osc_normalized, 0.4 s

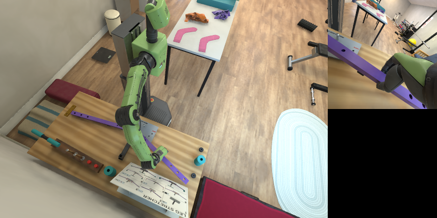R 384 -476 90, 1 0 -100, 23 97 0, 24, tips 15 27 125, 20 66 125, 5 66 126, -12 65 121. Base. Camera 471 -689 1139, -19 44 -88, 88 48 5

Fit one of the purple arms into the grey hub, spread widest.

[0.022, 0.120, -0.031, -0.016, 0.026, 0.013, 0.81, 0.000, 0.000, 0.000, 0.000, 0.000, 0.000, 0.000, 0.000, 0.000, 0.000, 0.000, 0.000, 0.000, 0.000, 0.000]
